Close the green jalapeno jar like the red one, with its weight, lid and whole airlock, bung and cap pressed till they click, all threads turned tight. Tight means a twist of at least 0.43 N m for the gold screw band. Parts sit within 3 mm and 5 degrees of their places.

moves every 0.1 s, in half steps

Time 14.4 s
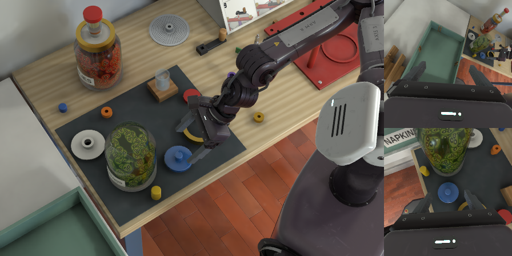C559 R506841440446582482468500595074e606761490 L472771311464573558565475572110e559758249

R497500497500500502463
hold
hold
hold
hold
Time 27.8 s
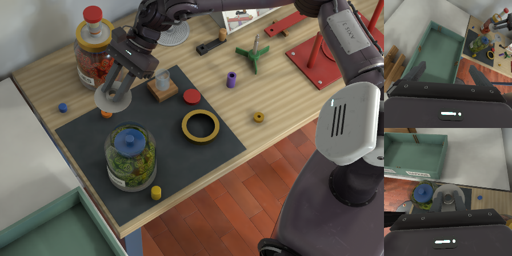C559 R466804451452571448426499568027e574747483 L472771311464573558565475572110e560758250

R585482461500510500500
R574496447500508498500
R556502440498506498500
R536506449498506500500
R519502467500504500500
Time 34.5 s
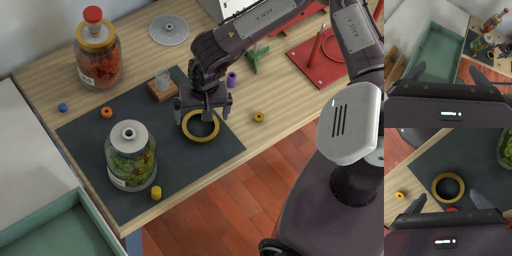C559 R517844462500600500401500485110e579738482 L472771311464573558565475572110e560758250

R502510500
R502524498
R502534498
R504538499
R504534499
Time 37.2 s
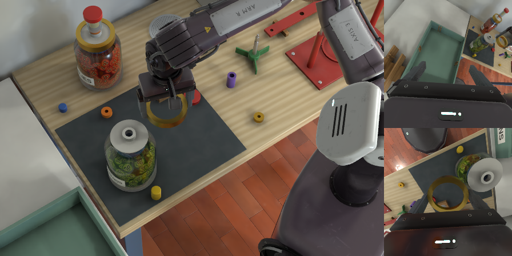C559 R496808445500600500405500469096e566718465 L472771311464573558565475572110e560758250

R429456446500492500500e443480427
R427470447500490502500e443484420
R431486450500492502500e445498426
R453504463498494502500
R475516479498496500500
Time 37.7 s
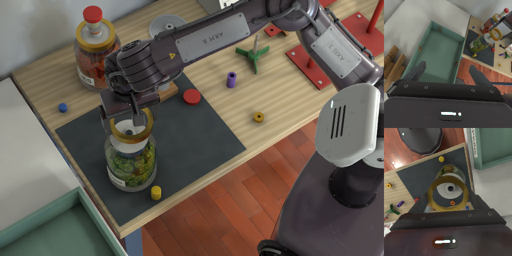C559 R476802431500600500408500461096e551716446 L472771311464573558565475572110e560758250

R490512492
hold
R502498502500500502500
hold
hold
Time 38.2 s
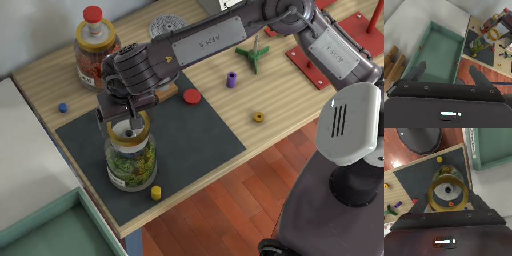C559 R475803430500600500408500461096e549717445 L472771311464573558565475572110e560758250

hold
hold
hold
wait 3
R504506499
R504516499
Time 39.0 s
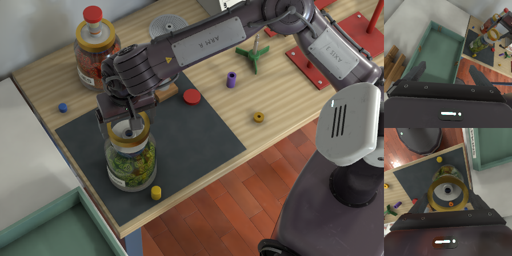C559 R475804430500600500408500461096e549717445 L472771311464573558565475572110e560758250

R504522499
R506526499
R504522499
R504518499
R504514499
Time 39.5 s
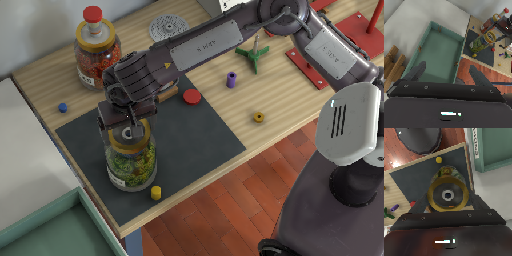C559 R475811430500600500408500461096e548720446 L472771311464573558565475572110e560758250

R502512502
R502510502
R504510501
R504510499
R502508500
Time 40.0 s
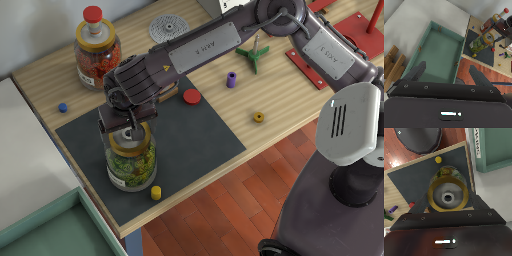C559 R475814430500600500408500461096e547722447 L472771311464573558565475572110e560758250

R502504500
hold
hold
hold
R504504499500502500500
R504504499500520500500
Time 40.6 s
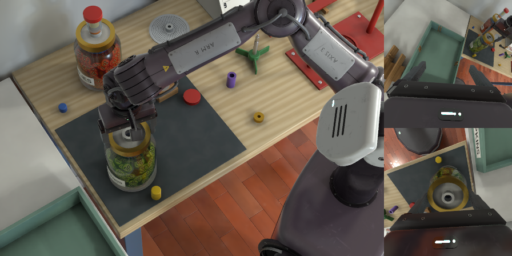C559 R475814430500600500408500462096e547722447 L472771311464573558565475572110e560758250

R504504499500544500500
R502502500500568500500
R502502500500586500500
R502504500500592500500
R502502500500594500500
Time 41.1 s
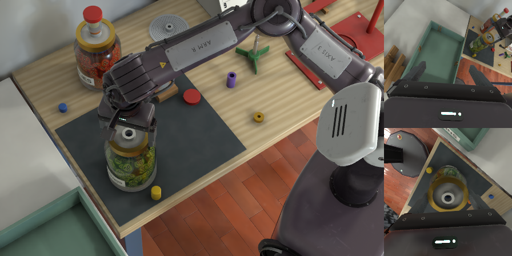C559 R475814430500600500406500534096e546727450 L472771311464573558565475572110e560758250

R502502500500594500500
R504502499500594500500
R504502499500594500500
R504502499500594500500
R504502499500594500500
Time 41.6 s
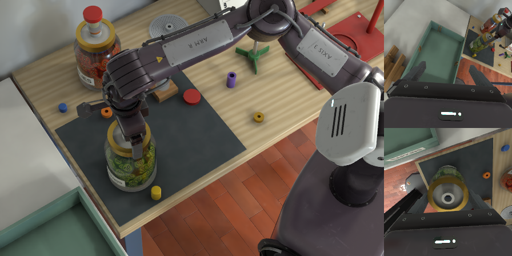C559 R475814430500600500468500595096e545733453 L472771311464573558565475572110e560758250

R504502499500594500500
R504502499500594500500
R504502499500594500500
R504502499500594500500
R504502499500594500500
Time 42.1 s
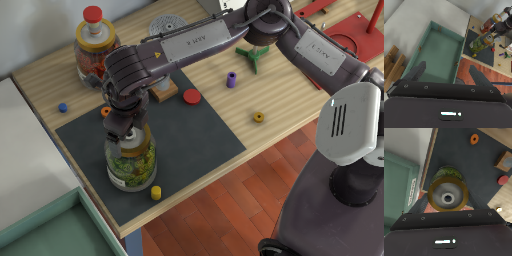C559 R475814430500600500554500584096e544738455 L472771311464573558565475572110e560758250

R504502499500594500500
R504504499500594500500
R504504499500594500500
R504504499500594500500
R504504499500592500500
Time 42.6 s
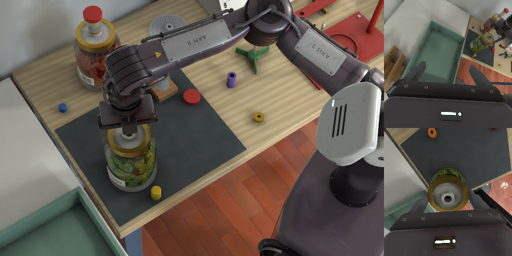C559 R475815430500600500598500520096e544738455 L472771311464573558565475572110e560758250

R504504499500592500500
R504504499500594500500
R503504497500594500500
R503504497500594500500
R503506497500594500500
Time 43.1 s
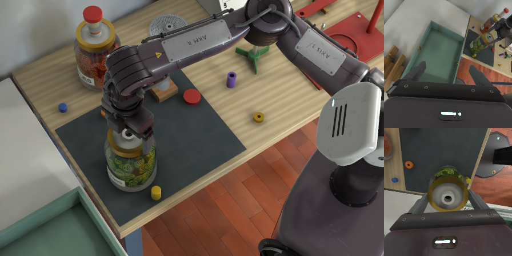C559 R475815430500600500571500430096e544738455 L472771311464573558565475572110e560758250

R503504497500594500500
R503504497500594500500
R503506497500594500500
R503504497500592500500
R503504497500584500500
